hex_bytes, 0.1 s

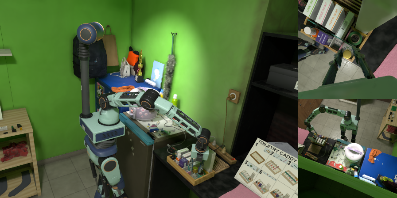R 358 887 1100, 4 97 24, 98 0 -19, 39. Base. Camera 920, 3 38 93, 100 -8 0

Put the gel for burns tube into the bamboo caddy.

81980179C800800800B75800800800
